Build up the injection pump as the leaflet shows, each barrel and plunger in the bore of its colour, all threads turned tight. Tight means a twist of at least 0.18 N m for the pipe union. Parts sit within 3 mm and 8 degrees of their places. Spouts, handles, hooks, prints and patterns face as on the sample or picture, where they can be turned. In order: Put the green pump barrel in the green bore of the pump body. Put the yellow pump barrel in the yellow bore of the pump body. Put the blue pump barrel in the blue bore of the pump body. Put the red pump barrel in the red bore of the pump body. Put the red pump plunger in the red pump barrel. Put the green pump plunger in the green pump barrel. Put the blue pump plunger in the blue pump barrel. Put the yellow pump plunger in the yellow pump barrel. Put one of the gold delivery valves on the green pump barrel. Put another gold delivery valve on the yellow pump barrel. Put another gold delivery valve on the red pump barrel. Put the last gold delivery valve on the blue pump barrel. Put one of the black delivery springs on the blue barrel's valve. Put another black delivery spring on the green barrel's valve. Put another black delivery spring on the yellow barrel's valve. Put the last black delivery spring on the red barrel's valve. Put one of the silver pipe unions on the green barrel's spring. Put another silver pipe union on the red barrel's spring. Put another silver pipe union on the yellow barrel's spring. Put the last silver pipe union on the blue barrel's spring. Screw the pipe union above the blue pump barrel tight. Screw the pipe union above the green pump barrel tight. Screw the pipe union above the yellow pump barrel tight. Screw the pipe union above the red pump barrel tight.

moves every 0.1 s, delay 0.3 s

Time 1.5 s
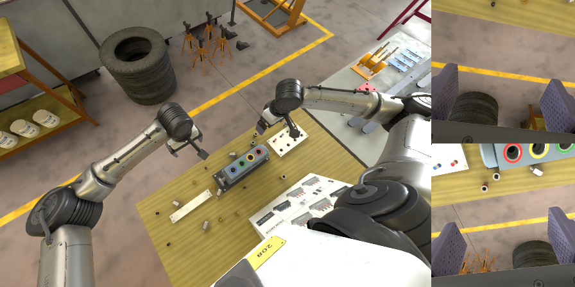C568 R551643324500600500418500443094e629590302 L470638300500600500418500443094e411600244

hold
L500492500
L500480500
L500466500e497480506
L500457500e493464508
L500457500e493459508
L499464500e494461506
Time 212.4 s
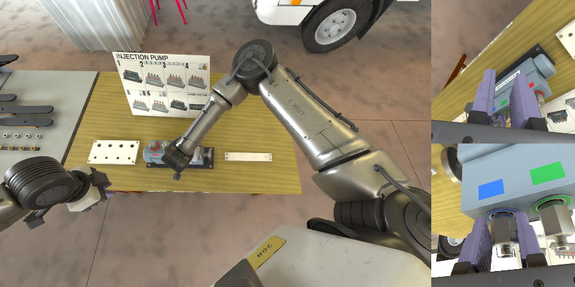C568 R472655305509585552402500518030e522574326 L417621257500600500445500583020e373555191

R500502499500500500509
hold
hold
R500501500
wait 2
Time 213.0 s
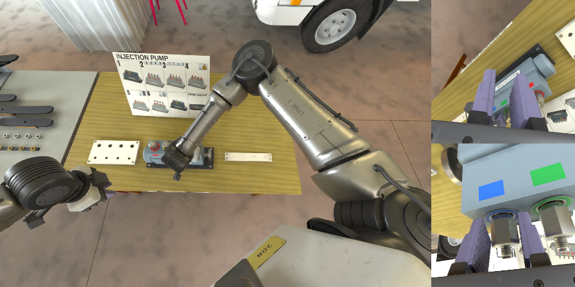C568 R472655305510585552402500518039e522574326 L417621257500600500445500583020e373555191

hold
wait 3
R500486496
R499474493499500500500
R499476496493498501500
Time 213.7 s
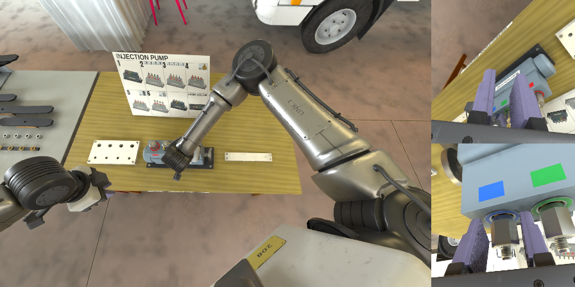C568 R472655305509585552402500518038e522574326 L417621257500600500445500583020e373555191

R500489501486496502500e521490509
R501498504481495503500
R501499505480495503500
R501501506480495502500
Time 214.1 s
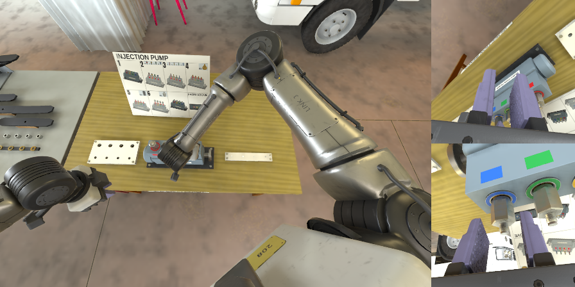C568 R472647303508588547401500517038e524570327 L417621257500600500445500583020e374555191

R501502506481495502500
R501503504481495502500
R501505502482495501500
R500514500488496501500
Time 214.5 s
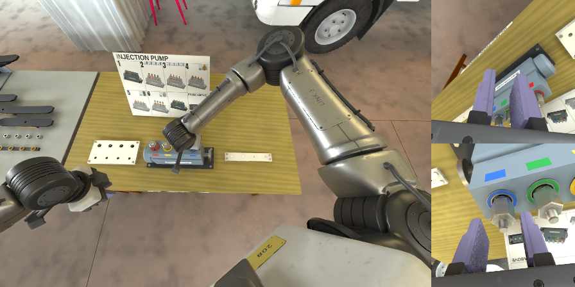C568 R472648306502598521400500509038e536570331 L417621257500600500445500583020e373555191

R500522500495495500500
R500518499500477500500e496505499
R500507500501456500500e493495499
R500500501501444500500e496491500
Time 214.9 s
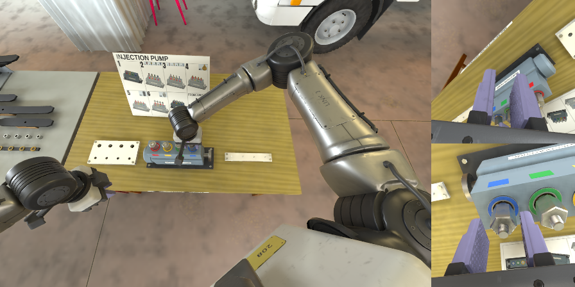C568 R472650306500600501400500504038e544574332 L417621257500600500445500583020e373555191

R500499500500441500500
R500500499500441500500
R500500500500441500500e497492500
R500500500501441500500
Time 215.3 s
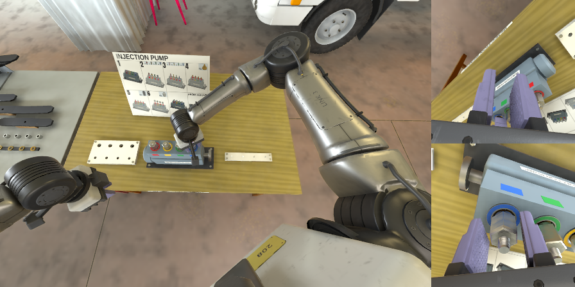C568 R472655306500600500416500445038e542574332 L417621257500600500445500583020e373555191

R500500500501441499500
R500500500500441499500e495493499
R500500500500441500500
R500499500500441500500
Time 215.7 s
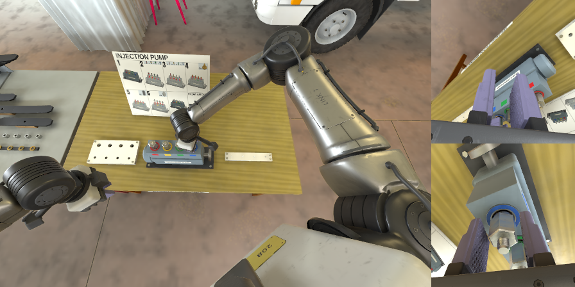C568 R472654306500600501484500401038e541571332 L417620257500600500445500583020e373555191

R501500500500441500500e496495499
R500500500500441500500
R499500500500441500500
R500500500501441500500e497494499
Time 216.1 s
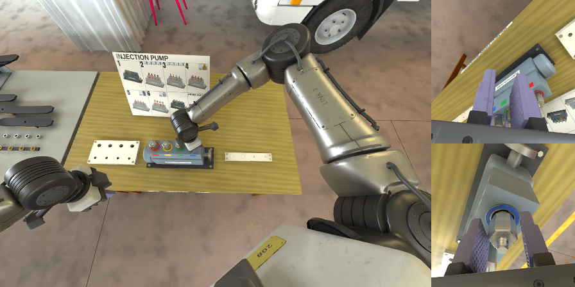C568 R472654306500600500563500422038e539570332 L417621257500600500445500583020e373555191

R500500500501441500500
R500500500500441500500
R500500500500441500500e497494499
R500500500500441500500
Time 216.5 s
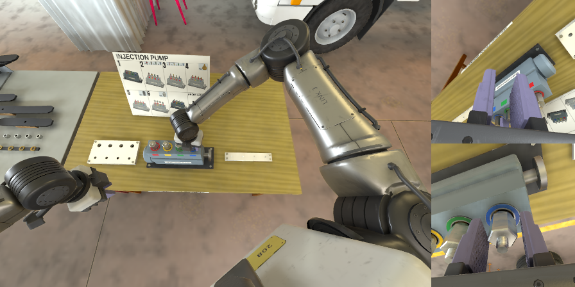C568 R472655306500600501600500494038e538567332 L417621257500600500445500583020e373555191

R500500500500441500500
R500500500500441500500e497495499
R500500500500445500500
R500499500500464500500
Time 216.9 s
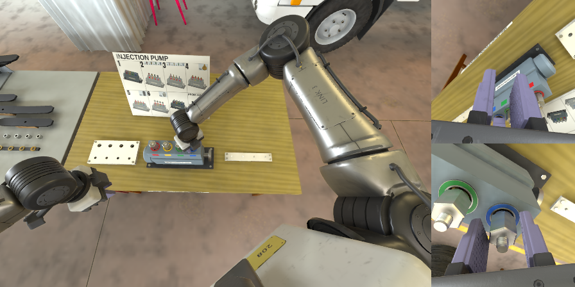C568 R472655306500600500571500570038e537565331 L417621257500600500445500583020e373555191

hold
hold
hold
R499500501500500500462
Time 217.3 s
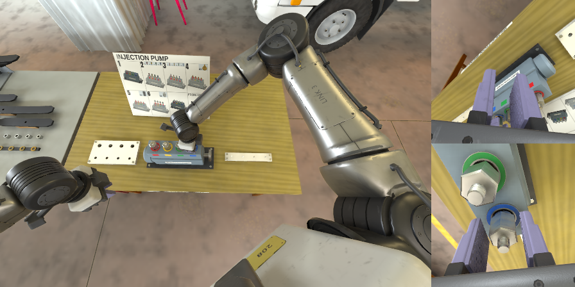C568 R472655306500600500516500599038e536564331 L417621257500600500445500583020e373555191

R499501501500501500500
R499501500500504500500
R499500500500511500500
R500500500500528500500
R500500500500544500500e500501500
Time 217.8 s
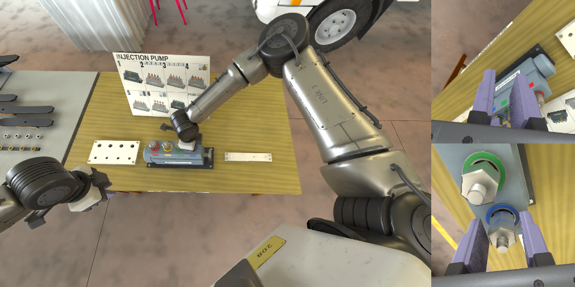C568 R472655306500600500517500599038e536564331 L417621257500600500445500583020e373555191

R500500500500553500500
R500500500500556500500
R500500500500556500500
R500500500500556500500e501503500
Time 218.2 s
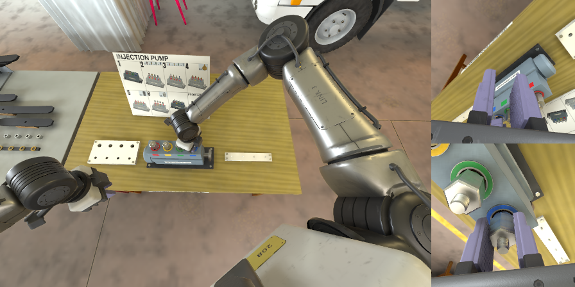C568 R472655306500600500542500591026e536565331 L417621257500600500445500583020e373555191

R500500500500556500500
R500500500500556500500
R500500500500556500500e503504501
R500500500500556500500
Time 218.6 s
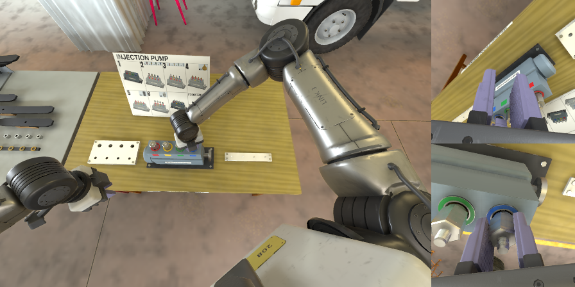C568 R472655306500600500597500525026e537567331 L417621257500600500445500583020e373555191

R500500500500555501500
R499500500500556501500e504505501
R499500500500556501500
R499500500500556501500e501505500
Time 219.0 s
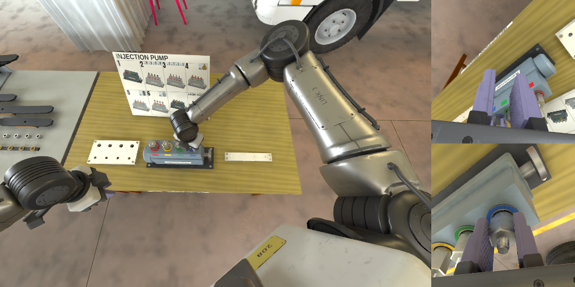C568 R472655306500600500586500449026e538568332 L417621257500600500445500583020e373555191

R499500500500556501500
R499500500500556501500e504504501
R499500500500556501500
R499500500500556501500
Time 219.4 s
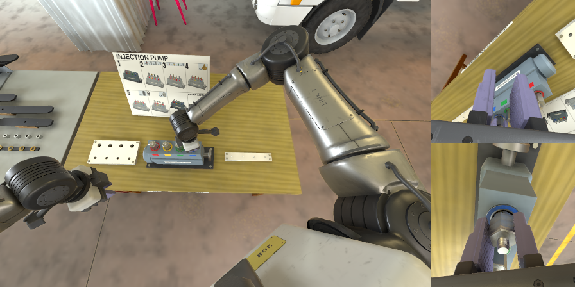C568 R472655306501600500524500403026e539570332 L417621257500600500445500583020e373555191

R499500500500555501500e503507500
R499500501500555501500
R499500501500556501500e502504500
R499500501500556501500
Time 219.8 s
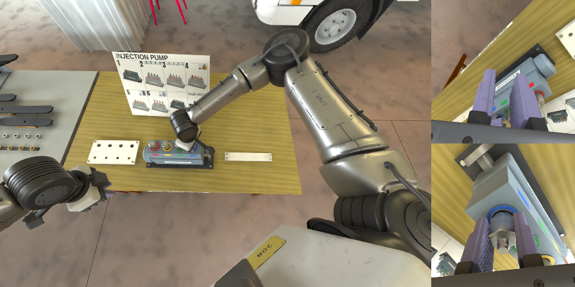C568 R472654306501600500448501415026e541573332 L417620257500600500445500583020e373555191

R499500501500556501500
R500500501500556501500e504508500
R500500501500556501500
R500500501500552501500
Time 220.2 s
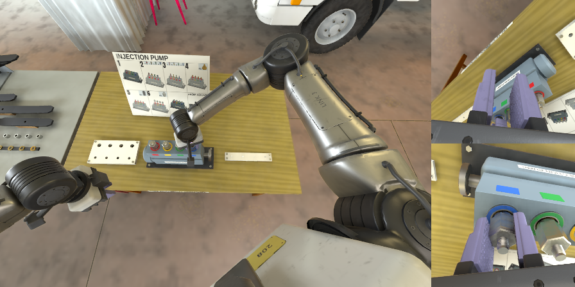C568 R472655306501600500406501467026e542575332 L417621257500600500445500583020e373555191

R500500501500534501500
hold
hold
hold
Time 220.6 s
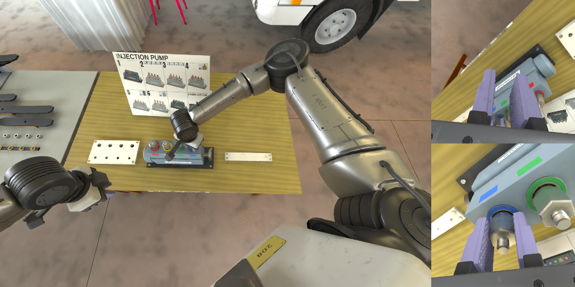C568 R472655306500600500414500551026e544579332 L417621257500600500445500583020e373555191

R500500501501500500512
R500500501501499500500
R500500501500495501500
R500500501500489501500e498495500
R500500500501472500500
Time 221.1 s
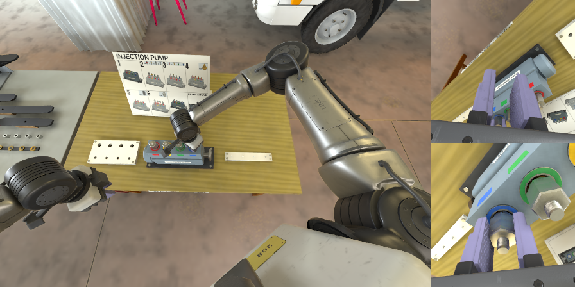C568 R472655306501600500421500561026e544580332 L417621257500600500445500583020e373555191

R500499500501455500500
R500500499500446500500
R500500500500444500500e496492500
R500500500500444500500
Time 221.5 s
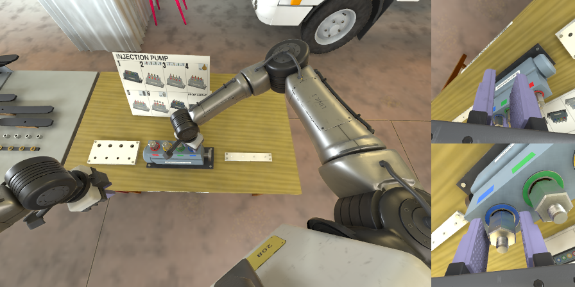C568 R472655306500600501411500545038e543578332 L417621257500600500445500583020e373555191

R499500500500444500500
R500500499500444499500e497493500
R500500500501444500500
R500500500501444500500e494491499
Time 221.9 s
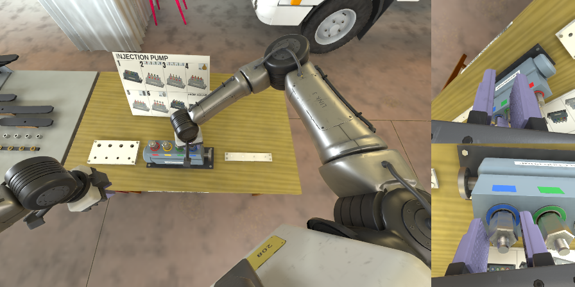C568 R472655306500600501405500470038e542575332 L417621257500600500445500583020e373555191

R500501500500444500500
R500500500500444499500
R500500500500444500500e498493500
R500499500500444500500
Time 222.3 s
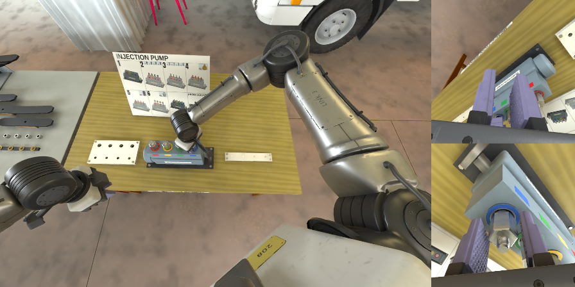C568 R472655306500600501454500411038e541573332 L417621257500600500445500583020e373555191

R500499500500444500500
R500500500501444500500e496495499
R500500500501444500500
R500500500500444500500
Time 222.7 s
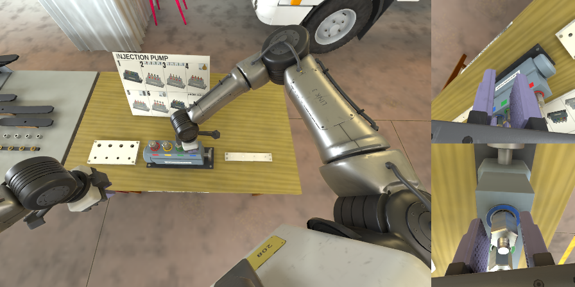C568 R472655306500600500532500405038e539570332 L417621257500600500445500583020e373555191

R500500500500444500500e497495500
R500500500500444500500
R500500500501444500500
R500500500501444500500e497495499
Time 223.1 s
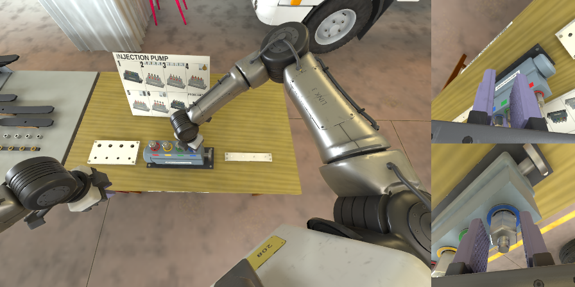C568 R472655306500600501585500447038e538569332 L417621257500600500445500583020e373555191

R500500500500444500500
R500500500500444500500e497495499
R500500500500444500500
R500500500501444500500e497495499
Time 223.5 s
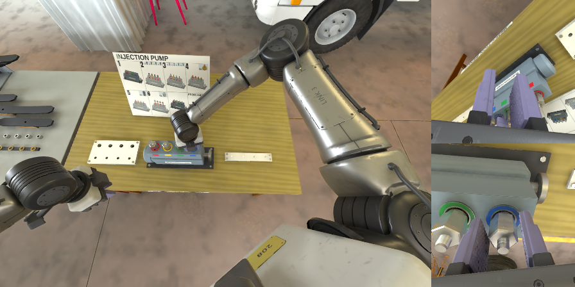C568 R472655306500600501594500533038e537566331 L417621257500600500445500583020e373555191

R500500500501447500500
R500500500500465500500
hold
hold
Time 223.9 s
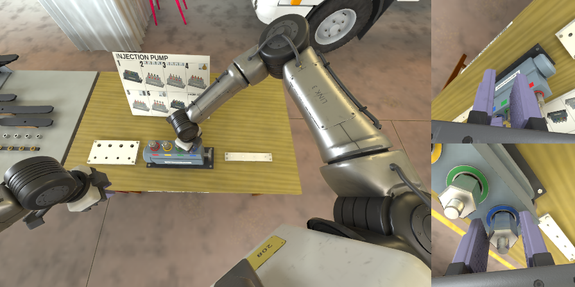C568 R472655306500600500552500586038e536564331 L417621257500600500445500583020e373555191

hold
R500499500500500500462
R501499500
R501499500500503499500
R500500500500510499500
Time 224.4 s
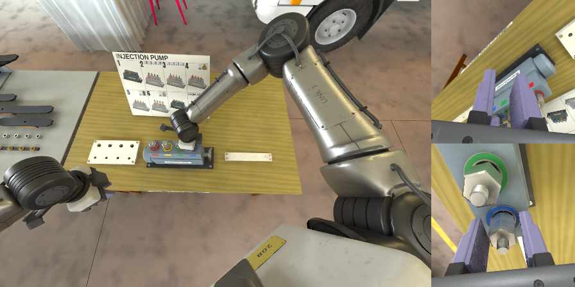C568 R472655306500600500513500599038e536564331 L417620257500600500445500583020e373555191

R500500500500527500500e500501500
R500500500500545500500
R500500500500554500500e500501500
R500500500500556500500
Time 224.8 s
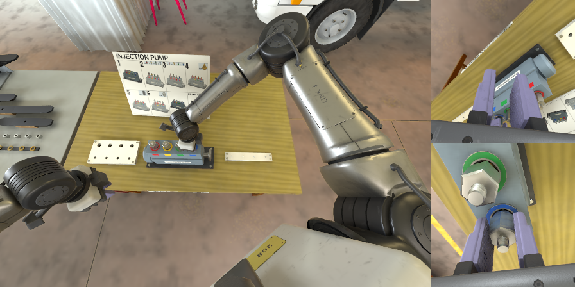C568 R472654306500600500516500599026e536564331 L417621257500600500445500583020e373555191

R500500500500556500500
R500500500500556500500e503505501
R500500500500556500500
R500500500500556500500e500504500
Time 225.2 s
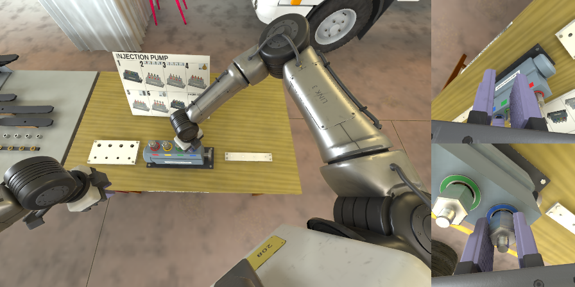C568 R472655306500600500577500564026e537565331 L417621257500600500445500583020e373555191

R500500500500556500500
R500500500500556500500e503503501
R500500500500556500500
R501500500500556500500e503502501
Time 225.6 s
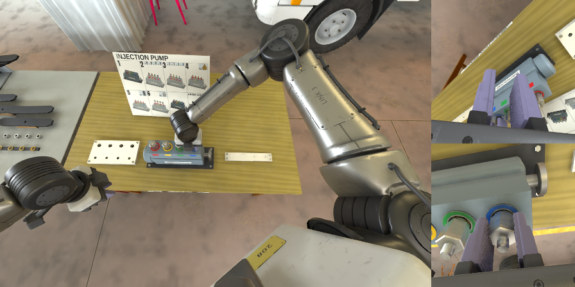C568 R472655306500600500599500490026e538567331 L417621257500600500445500583020e373555191

R501500500500556500500
R501500500500556500500
R501500500500557500500e504504501
R501500500500556500500
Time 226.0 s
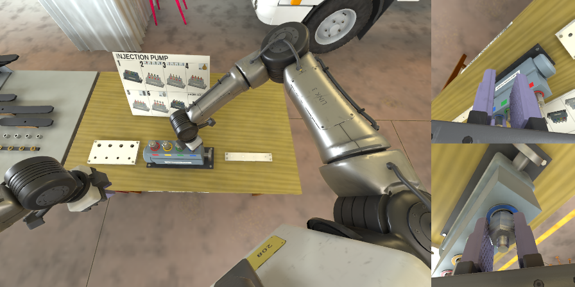C568 R472655306500600500563500422026e539569332 L417621257500600500445500583020e373555191

R501500500500556500500
R501500500500556500500e505506501
R501500500500556500500
R501500500500556500500e502505500
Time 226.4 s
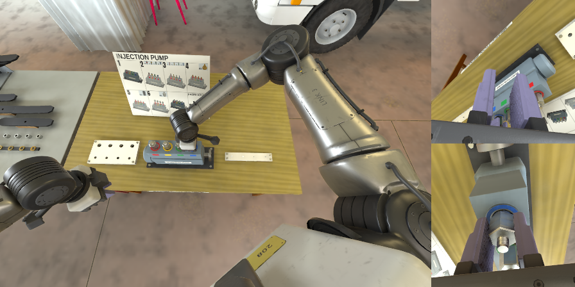C568 R472655306501600500488500401026e540571332 L417620257500600500445500583020e374555191

R501500500500557500500
R501500500500556500500
R500500500500556500500e502506500
R500500500500556500500
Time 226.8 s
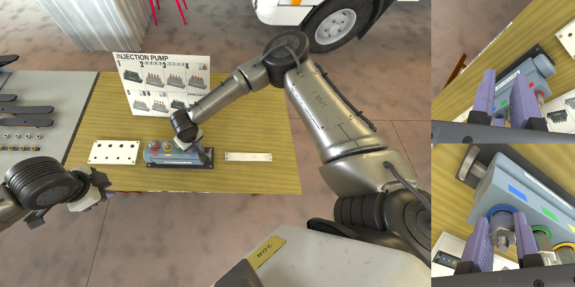C568 R472655306501600500421501439026e541574332 L417621257500600500445500583020e373555191

R500500500500556500500
R500500500500552500500e503506500
R500500500500534500500
R500500500500514500500
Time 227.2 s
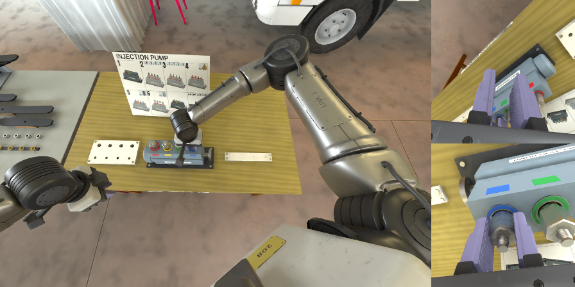C568 R472655306501600500401501513026e542576332 L417621257500600500445500583020e373555191

hold
hold
R500500500500499500512
R500500500500498500500
